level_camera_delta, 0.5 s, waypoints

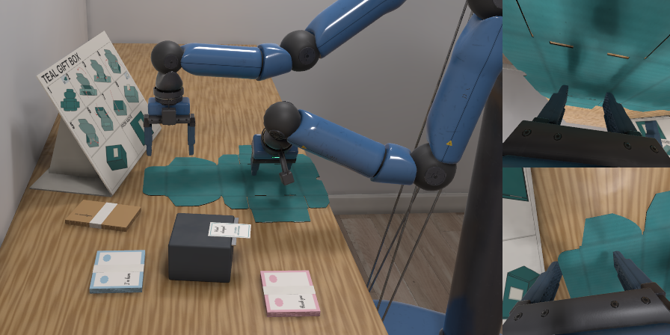R -169 639 1507, 1 100 0, 100 -1 10, 88. L 66 649 1439, -6 76 64, -100 0 -10, 60. Base. Camera 1492, 2 41 91, 100 -4 0

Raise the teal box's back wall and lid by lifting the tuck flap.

R501501500 L501518501500500500500 B500500500
